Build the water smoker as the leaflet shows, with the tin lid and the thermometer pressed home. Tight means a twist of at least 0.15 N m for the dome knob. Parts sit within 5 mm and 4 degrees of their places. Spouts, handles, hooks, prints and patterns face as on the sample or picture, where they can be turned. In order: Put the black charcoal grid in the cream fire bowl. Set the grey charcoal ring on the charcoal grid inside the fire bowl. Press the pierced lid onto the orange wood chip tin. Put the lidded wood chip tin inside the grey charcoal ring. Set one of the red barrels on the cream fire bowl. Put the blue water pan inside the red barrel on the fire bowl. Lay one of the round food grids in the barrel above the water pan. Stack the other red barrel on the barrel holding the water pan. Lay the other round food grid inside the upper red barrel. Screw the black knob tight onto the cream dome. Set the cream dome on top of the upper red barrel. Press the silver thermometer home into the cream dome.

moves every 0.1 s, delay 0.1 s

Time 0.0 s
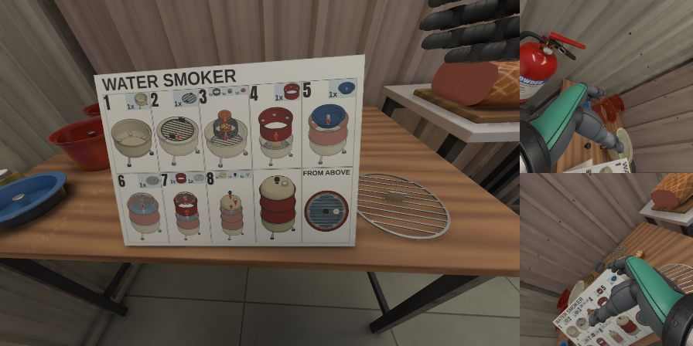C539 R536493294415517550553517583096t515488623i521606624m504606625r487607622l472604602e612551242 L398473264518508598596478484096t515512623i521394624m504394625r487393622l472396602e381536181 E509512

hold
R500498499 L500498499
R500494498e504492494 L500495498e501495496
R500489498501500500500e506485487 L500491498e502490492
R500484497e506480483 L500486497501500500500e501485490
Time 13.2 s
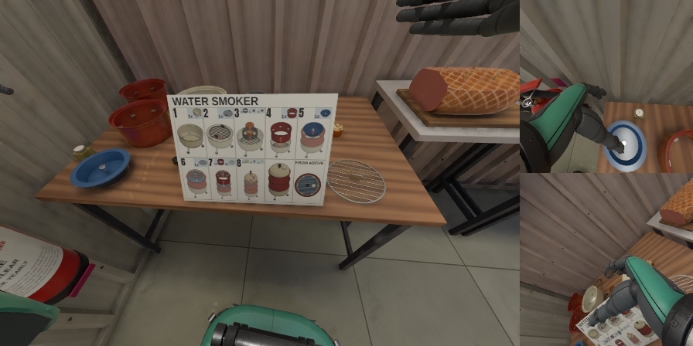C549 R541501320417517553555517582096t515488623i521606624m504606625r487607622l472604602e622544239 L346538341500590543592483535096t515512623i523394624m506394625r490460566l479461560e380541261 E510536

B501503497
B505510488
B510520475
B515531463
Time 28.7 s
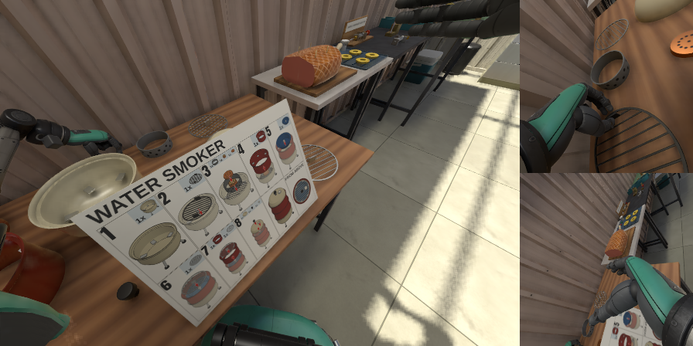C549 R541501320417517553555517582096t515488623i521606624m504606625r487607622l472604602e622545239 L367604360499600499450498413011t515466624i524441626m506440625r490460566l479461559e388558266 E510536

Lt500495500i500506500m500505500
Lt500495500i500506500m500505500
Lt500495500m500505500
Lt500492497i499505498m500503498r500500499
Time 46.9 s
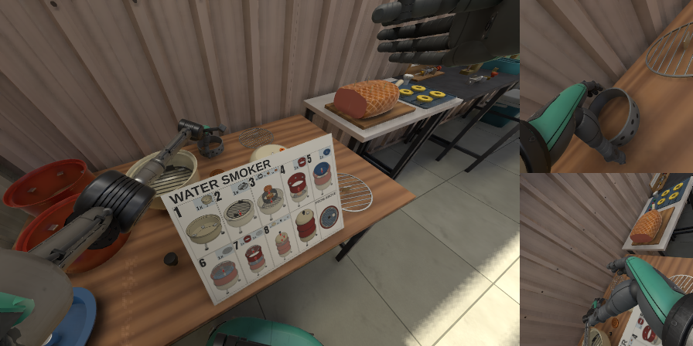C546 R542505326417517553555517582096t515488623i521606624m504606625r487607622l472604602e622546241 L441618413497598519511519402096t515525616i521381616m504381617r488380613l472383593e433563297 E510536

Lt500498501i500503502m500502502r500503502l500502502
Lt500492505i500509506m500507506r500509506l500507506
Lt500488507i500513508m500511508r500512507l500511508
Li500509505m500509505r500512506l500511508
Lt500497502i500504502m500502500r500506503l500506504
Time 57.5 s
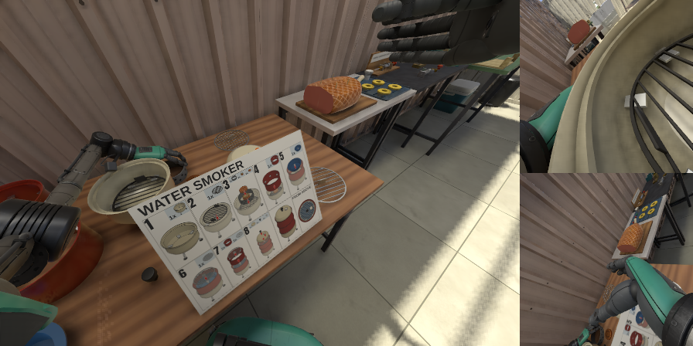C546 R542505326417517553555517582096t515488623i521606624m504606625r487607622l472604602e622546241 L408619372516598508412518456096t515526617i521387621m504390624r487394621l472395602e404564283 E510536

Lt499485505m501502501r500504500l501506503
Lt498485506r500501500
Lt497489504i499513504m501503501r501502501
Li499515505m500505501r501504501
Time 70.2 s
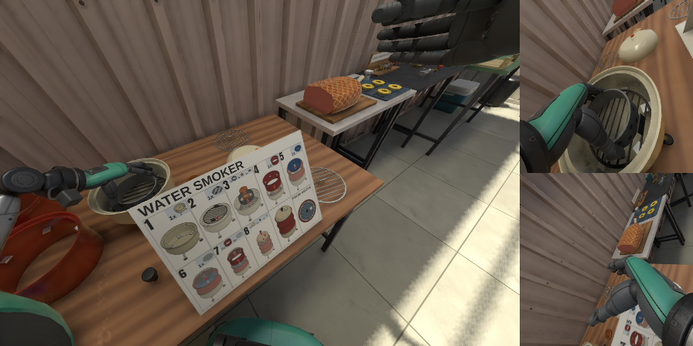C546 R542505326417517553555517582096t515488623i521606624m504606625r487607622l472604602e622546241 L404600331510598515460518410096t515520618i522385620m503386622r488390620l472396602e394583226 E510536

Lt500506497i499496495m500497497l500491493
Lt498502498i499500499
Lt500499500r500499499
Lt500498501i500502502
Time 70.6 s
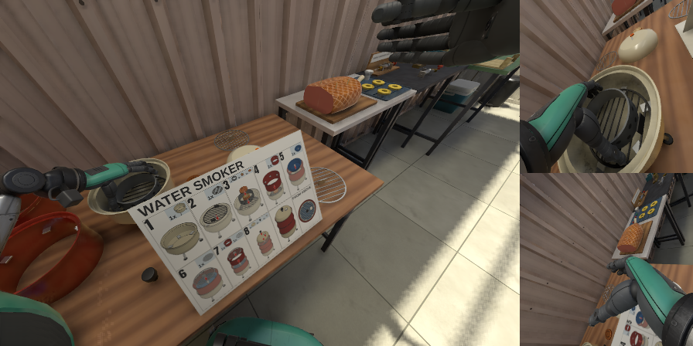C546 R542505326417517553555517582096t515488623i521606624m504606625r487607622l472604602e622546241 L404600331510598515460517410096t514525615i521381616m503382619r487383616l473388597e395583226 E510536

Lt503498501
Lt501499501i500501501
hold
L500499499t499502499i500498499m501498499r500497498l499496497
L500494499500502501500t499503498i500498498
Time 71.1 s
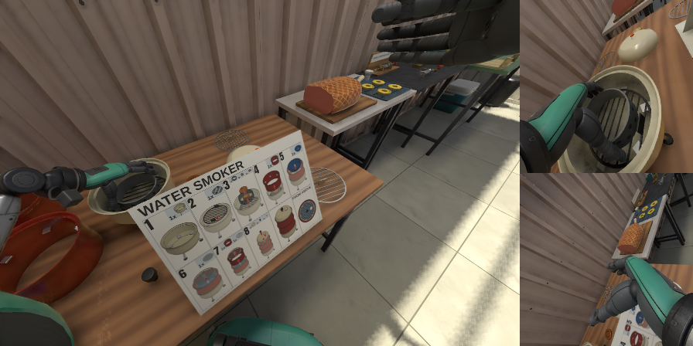C546 R542505326417517553555517582096t515488623i521606624m504606625r487607622l472604602e622546241 L404600331510598515460517410096t516523617i521383618m503382619r487382615l473388597e395583226 E510536

L500489500500504501500l499496497
L500486500499504501500m500499499
L500486500499504501500l500499499
L501482501499506501500
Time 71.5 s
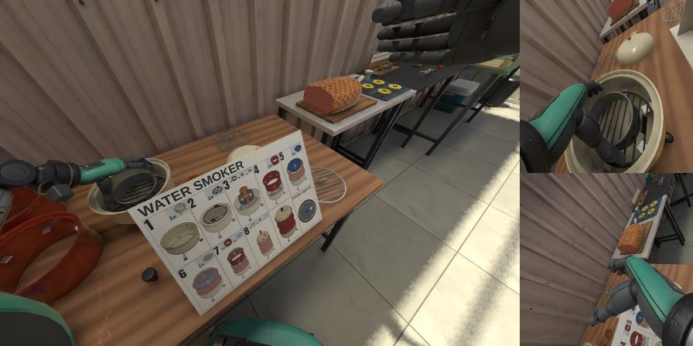C546 R542505326417517553555517582096t515488623i521606624m504606625r487607622l472604602e622546241 L404595331509599513455516412096t515526615i521381616m504380617r487380613l471384593e393581227 E510536

L502478502500509501500
L507472508499512501500
L513468515499514502500
L520468522499516502500
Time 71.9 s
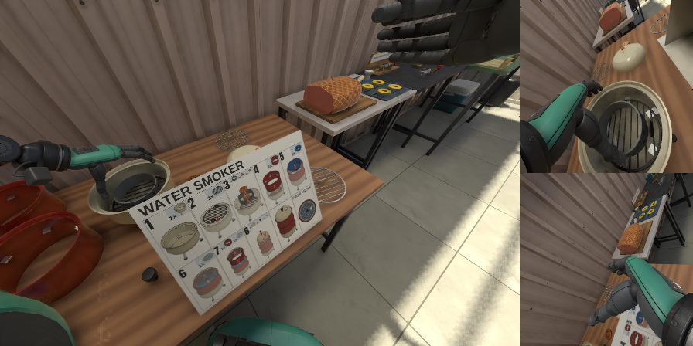C546 R542505326417517553555517582096t515488623i521606624m504606625r487607622l472604602e622546241 L407585334509599511442514420096t515526615i521381616m504380617r487380613l472384593e388576234 E510536

L525471527499518502500
L524477527499517502500
L519486523499515502500
L511500514499512501500
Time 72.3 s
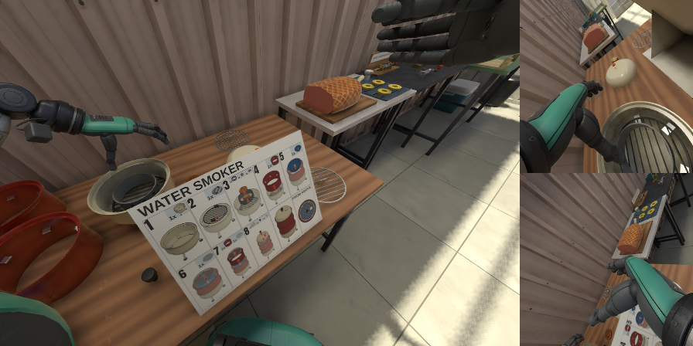C546 R542505326417517553555517582096t515488623i521606624m504606625r487607622l472604602e622546241 L416574345508599507423510437096t515526615i521381616m504380617r487380613l472383593e381560251 E510536

L504511506500508501500
L501511502501504500500
hold
L500500500500500500500
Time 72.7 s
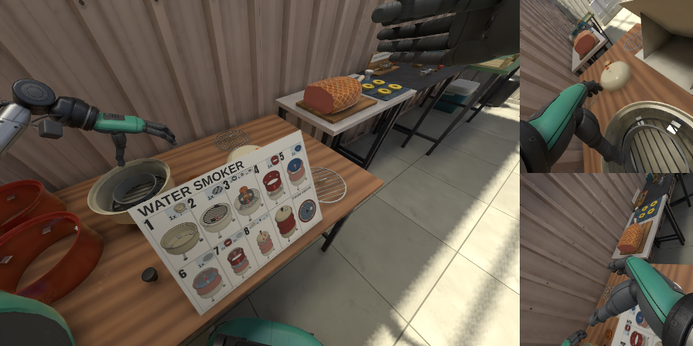C546 R542505326417517553555517582096t515488623i521606624m504606625r487607622l472604602e622546241 L419577348507600506417509446096t515526615i521381616m504380617r487380613l472383593e381556256 E510536

hold
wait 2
Lt500498502i500502502m500501501r500502501
Lt501495504i501506505m501504503r499519504l501508506
Lt501490506i502510507m501509506r501562493l503539514
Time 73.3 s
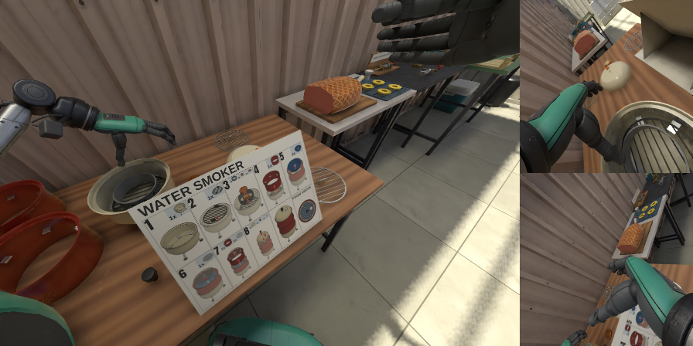C546 R542505326417517553555517582096t515488623i521606624m504606625r487607622l472604602e622546241 L419577348507600506417509446096t515526615i521381616m504380617r487380614l472383593e381556257 E510536

Lt501489506i502511507m502511507r502574466l506570496
Lt502491504m501510505r503554450l506566465
Lt500495502l505537457
Lt499498501r501503483l502508472
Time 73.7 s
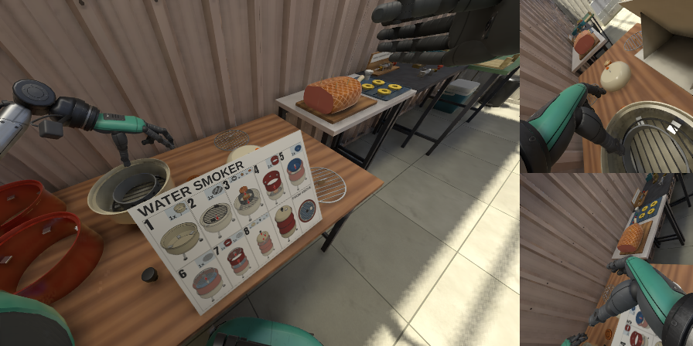C546 R542505326417517553555517582096t515488623i521606624m504606625r487607622l472604602e622546241 L419577348507600506417509446096t516514622i523393624m506391624r489457584l477453591e381556256 E510536

hold
Lr500500498
Ll500500498
Lt500494501i500501500m500502500l500500497
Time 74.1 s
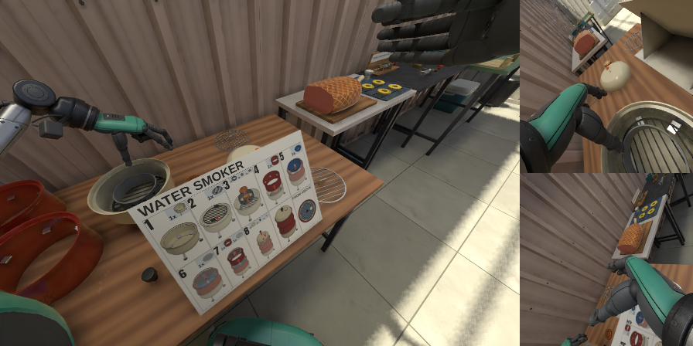C546 R542505326417517553555517582096t515488623i521606624m504606625r487607622l472604602e622546241 L419577348507600506417509446096t515512623i523396625m506394625r490460567l479461563e381556256 E510536

L501492500500502500500t500489501i500507500m500507500
L501483500500504501500t500488501i500511500m500513500
L507477507500506501500t500494500m500512500
L516477516499507501500t500495500i500503499m500506500
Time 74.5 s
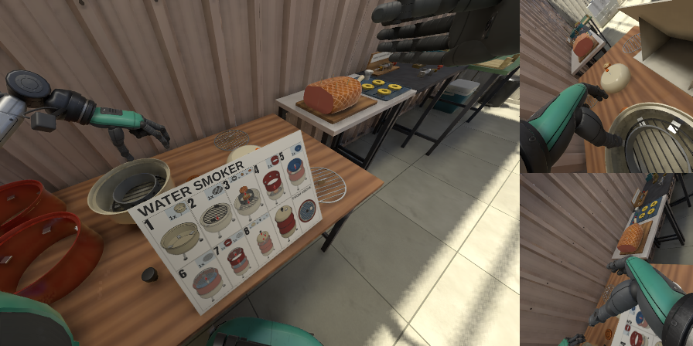C546 R542505326417517553555517582096t515488623i521606624m504606625r487607622l472604602e622546241 L419572348506600505414508449081t515501624i523406626m506404625r490460566l479461560e381555258 E510536

L523484524499510501500t500496500i500501500
L527495529499512502500t500498500i500501500m500502500
L525511526499513502500
L518530517500514502500
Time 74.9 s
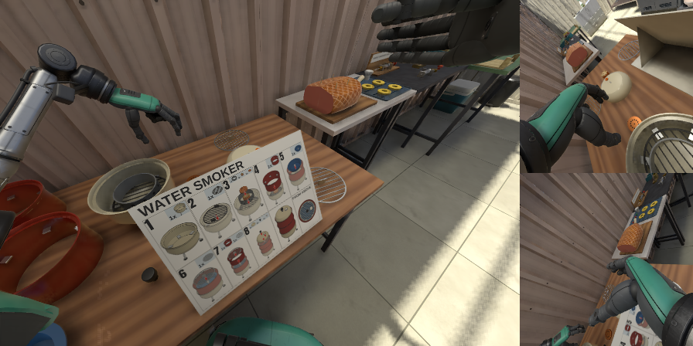C546 R542505326417517553555517582096t515488623i521606624m504606625r487607622l472604602e622546241 L430568359504600502407505464074t515497624i523408625m506408625r490460566l479461560e390554275 E510536

L509543509500513502500
L503548505500511502500
L501549503500510502500
L501549501500509501500
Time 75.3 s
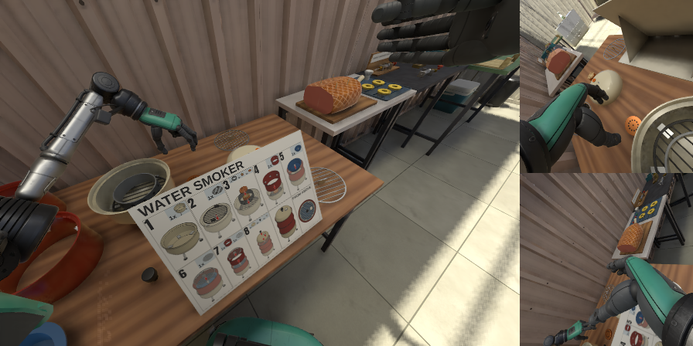C546 R542505326417517553555517582096t515488623i521606624m504606625r487607622l472604602e622546241 L433586362502600500402502482074t515498624i523408625m506409625r490460566l479461560e398558281 E510536

L501547501500509501500
L500545500500509502500
L499538500500507501500
L500527500500505501500
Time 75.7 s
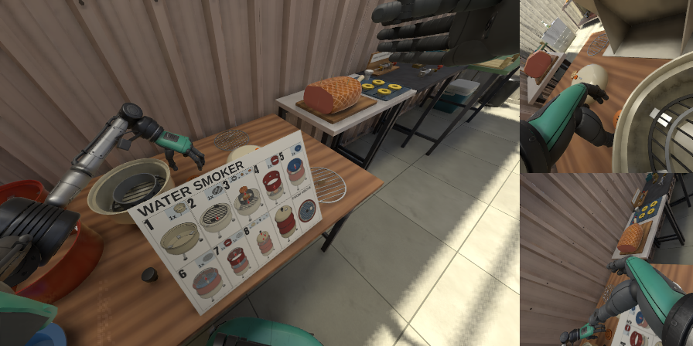C546 R542505326417517553555517582096t515488623i521606624m504606625r487607622l472604602e622546241 L434607362500600500400500495074t515498624i523408625m506409625r490460566l479461560e403563282 E510536

L500516500500503501500
L500508500500502500500
L500503500500501500500
hold
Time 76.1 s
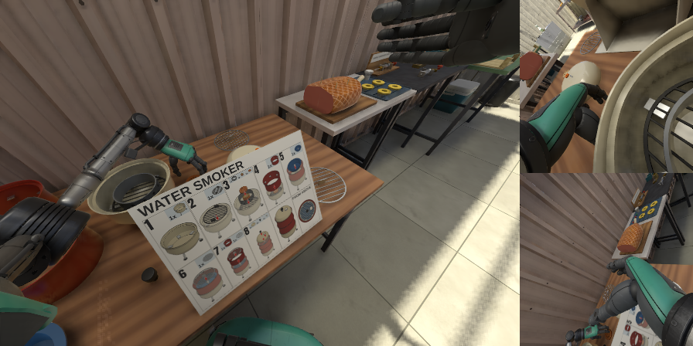C546 R542505326417517553555517582096t515488623i521606624m504606625r487607622l472604602e622546241 L434613362499600499400499500074t515498624i523408625m506409625r490460566l479461560e405565284 E510536

hold
L500507500
L500515499
L500518499
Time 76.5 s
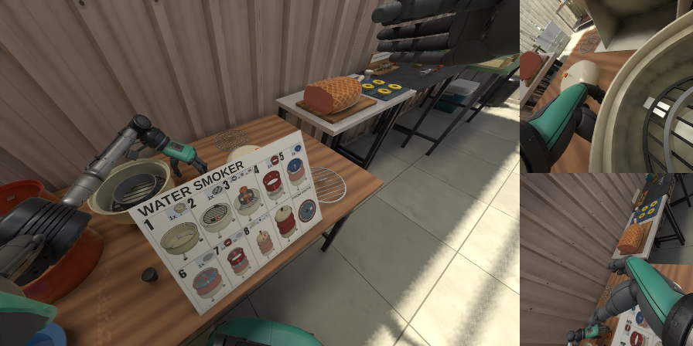C546 R542505326417517553555517582096t515488623i521606624m504606625r487607622l472604602e622546241 L434616362499600499400499500074t515498624i523408625m506409625r490460566l479461560e406565284 E510536

L499517500
L500513500
L500508499
hold
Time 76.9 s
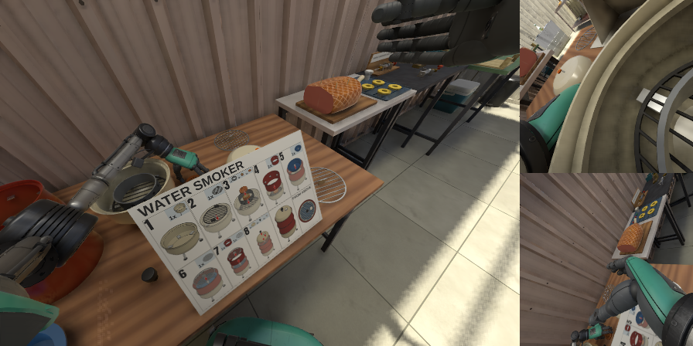C546 R542505326417517553555517582096t515488623i521606624m504606625r487607622l472604602e622546241 L434622362499600499400499500074t515498624i523408625m506409625r490460566l479461560e407567284 E510536

L500501500
Lt500496500i500504500m500503500
Lt500491500i500509500m500509500
Lt500487500i500513500m500512500
Lt500498500i500501500m500501500
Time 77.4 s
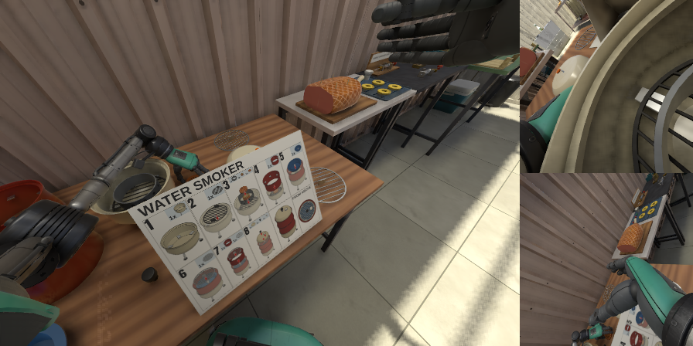C546 R542505326417517553555517582096t515488623i521606624m504606625r487607622l472604602e622546241 L434623362499600499400499500067t515494624i523413625m506412625r490460566l479461560e408567284 E510536

Lt500494500i500502500m500501500r500500498l500499498
Lt500489500i500503500m500502500r500500497l501500497
Lt500488500i500506500m500505500r500500497l501500497
Lt501488499i500507500m500506499r500500497l501500497
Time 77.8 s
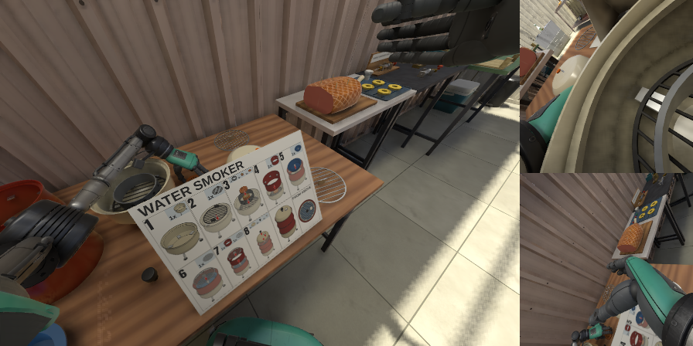C546 R542505326417517553555517582096t515488623i521606624m504606625r487607622l472604602e622546241 L434623362499600499400499500059t515489624i523416625m506416625r490460565l479461558e408567284 E510536

Li499508500m500507499r500500497
Lr500500497l501500497
Lr500500497l500500498
L500500500
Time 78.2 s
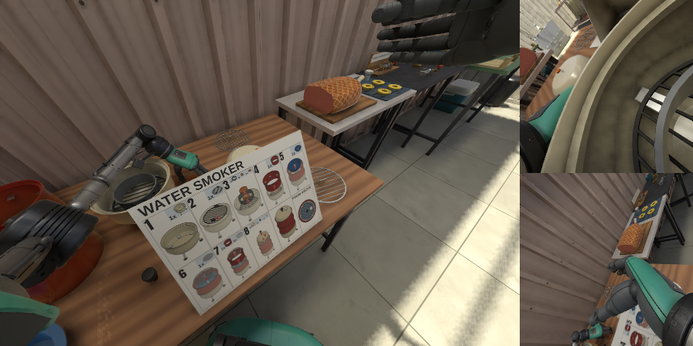C546 R542505326417517553555517582096t515488623i521606624m504606625r487607622l472604602e622546241 L434623362499600499400499500057t515489624i524417625m506417625r490460561l479461555e408567284 E510536

L500497500r500499497l500499498
L500492500500498500500
L500483500500494500500
L500474499500491500500i500506499r499499499l500499499
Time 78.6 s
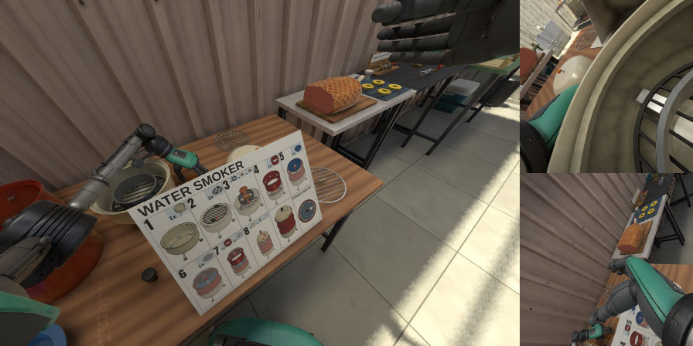C546 R542505326417517553555517582096t515488623i521606624m504606625r487607622l472604602e622546241 L434621362499600499400499499057t515489624i523418626m506417625r490460558l479460553e407567283 E510536

L500463499500488500500
L500455499500485500500
L500450499500483500500i499506500r500499499l500499499e480488490
L500449498500482500500
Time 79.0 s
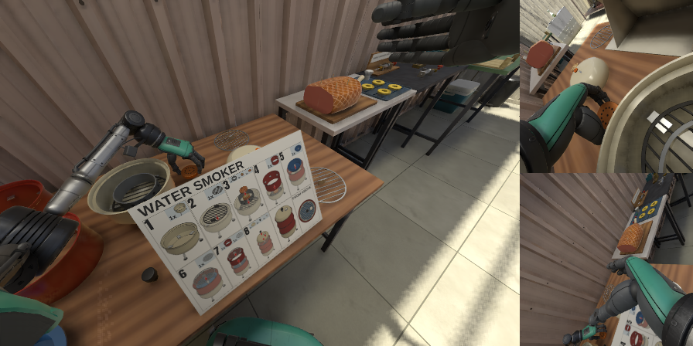C546 R542505326417517553555517582096t515488623i521606624m504606625r487607622l472604602e622546241 L434606362499600499402499481057t515489624i524418625m506417625r490459557l478459552e401565279 E510536

L500448497500482500500
L499449496500482500500
L497450494499482500500
L496451492499482500500
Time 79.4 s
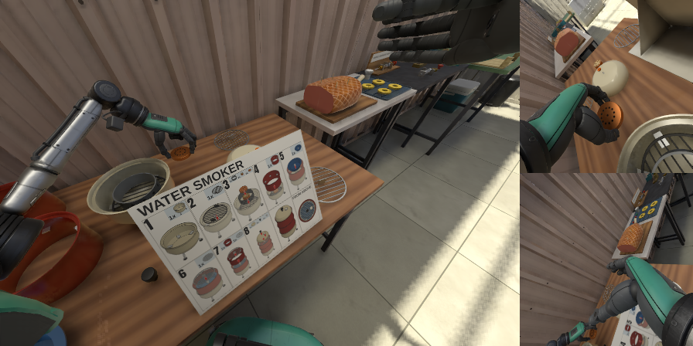C546 R542505326417517553555517582096t515488623i521606624m504606625r487607622l472604602e622546241 L433584361499600500411499455057t515489624i524417625m506417625r490458556l478458551e393559276 E510536

L495452489500482500500
L493453486500482499500
L491454483500482499500
L489455481500482500500
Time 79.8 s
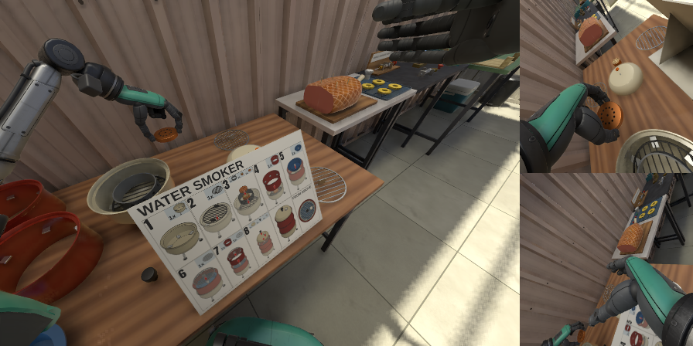C546 R542505326417517553555517582096t515488623i521606624m504606625r487607622l472604602e622546241 L431563357499600500426499433057t515489624i524417625m506417625r490458556l478458551e388552273 E510536

L488457479500482500500
L488461478499482500500
L489467480499483499500
L491475483500484499500
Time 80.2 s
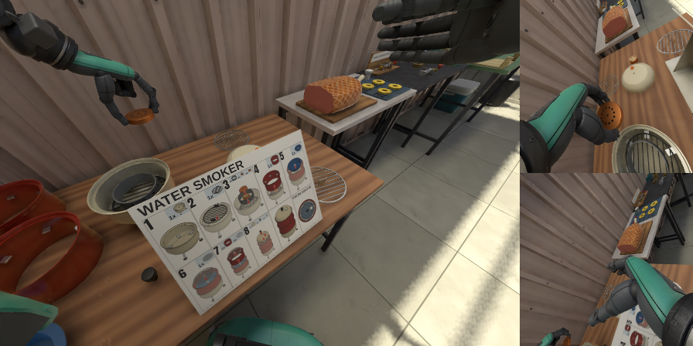C546 R542505326417517553555517582096t515488623i521606624m504606625r487607622l472604602e622546241 L426544348500600500447499415057t515489624i524417625m506417625r490458556l478458551e383545268 E510536

L494492489500487500500
L498507495500491500500
L500509499499495500500
hold
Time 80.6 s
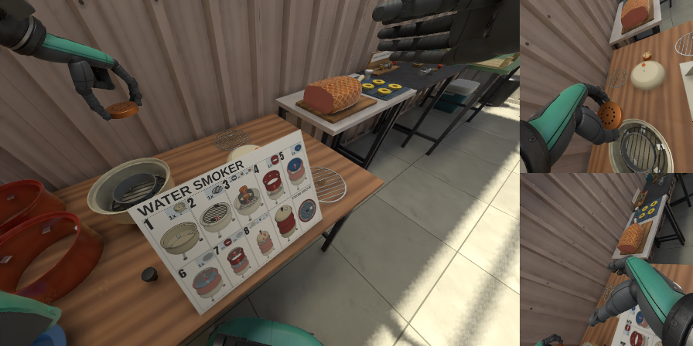C546 R542505326417517553555517582096t515488623i521606624m504606625r487607622l472604602e622546241 L423540344500600500465500406057t515489624i524417625m506417625r490458556l478458551e379541262 E510536

hold
hold
hold
B501497501
B502492503
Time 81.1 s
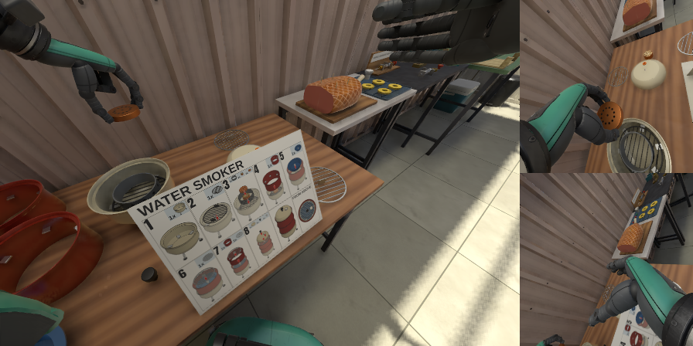C546 R542505326417517553555517582096t515488623i521606624m504606625r487607622l472604602e622546241 L423540343500600499466499406057t515489624i524417625m506417625r490458556l478458551e379541262 E510536

B504485506
B506479508
B508472510
B510467513
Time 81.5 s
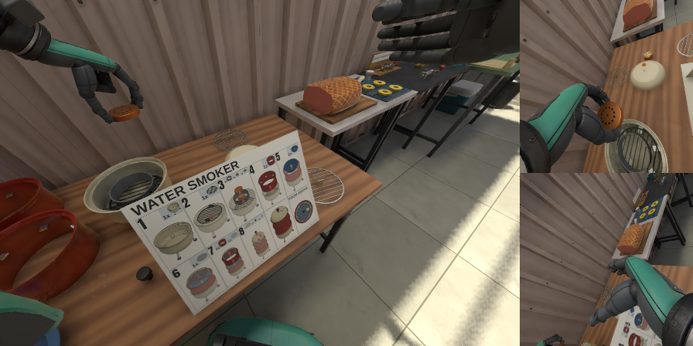C546 R542505326417517553555517582096t515488623i521606624m504606625r487607622l472604602e624546242 L423541343501600499466500406057t515489624i524417625m506417625r490458556l478458551e381541262 E510536

B511462515
B513457517
B514452519
B516448521
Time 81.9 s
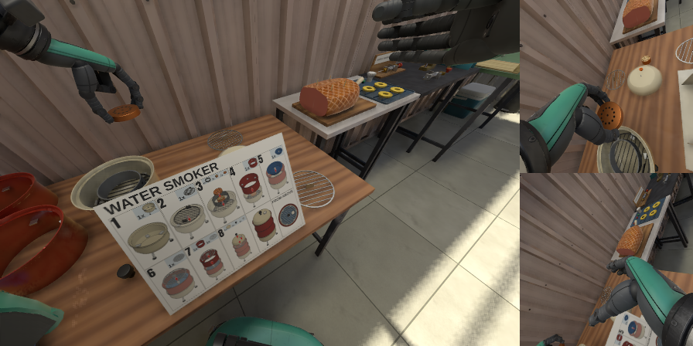C546 R542505326417517553555517582096t515488623i521606624m504606625r487607622l472604602e625546242 L423541344501600499466500406057t515489624i524417625m506417625r490458556l478458551e382541261 E510536

B517444522
B518441523
B519438524
B520435525
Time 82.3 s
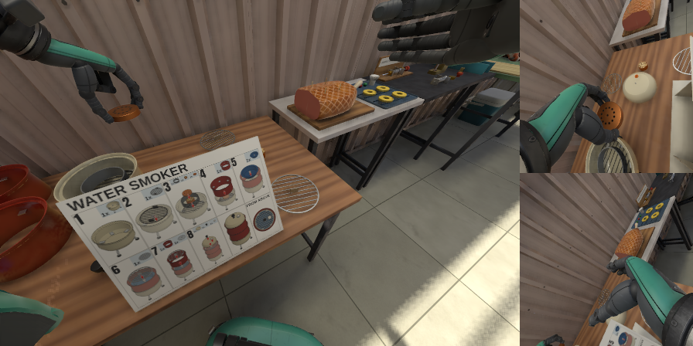C546 R542505326417517553555517582096t515488623i521606624m504606625r487607622l472604602e622546241 L423541343500600499466500406057t515489624i524417625m506417625r490458556l478458551e379541262 E510536

B521432526
B521431527
B521430528
B521430528
